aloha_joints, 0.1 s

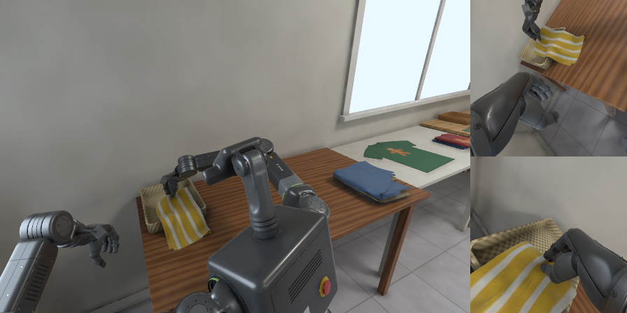R joints 123 26 -104 87 66 -61 65, 682 -74 109, 16 2 -99, 98 9 16, 0, tips 16 32 123, 21 46 124, 4 45 124, -13 47 121, -28 49 109. L joints 114 74 -70 113 111 -79 -9, 453 267 173, 0 0 -100, -60 80 0, 34, tips 15 -22 124, 21 -71 125, 4 -71 125, -13 -72 122, -27 -74 109. Torso joints 128. Base. Camera -180 367 701, 64 -65 -41, -73 -69 -5
[1.996, 1.285, -1.225, 1.978, 1.934, -1.371, -0.152, 0.36, 0.015, -0.022, 0.124, 0.021, -0.071, 0.125, 0.004, -0.071, 0.125, -0.013, -0.072, 0.122, -0.027, -0.074, 0.109, 2.152, 0.454, -1.811, 1.511, 1.151, -1.057, 1.139, 0.00, 0.016, 0.032, 0.123, 0.021, 0.046, 0.124, 0.004, 0.045, 0.124, -0.013, 0.047, 0.121, -0.028, 0.049, 0.109, 0.128, 0.000, 0.000, 0.000]

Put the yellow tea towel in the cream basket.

[1.993, 1.286, -1.227, 1.979, 1.933, -1.368, -0.153, 0.36, 0.015, -0.022, 0.124, 0.021, -0.071, 0.125, 0.004, -0.071, 0.125, -0.013, -0.072, 0.122, -0.028, -0.073, 0.109, 2.136, 0.464, -1.828, 1.497, 1.128, -0.998, 1.121, 0.00, 0.021, 0.071, 0.102, 0.018, 0.024, 0.112, 0.005, 0.035, 0.118, -0.013, 0.047, 0.122, -0.028, 0.050, 0.109, 0.129, 0.000, 0.000, 0.000]
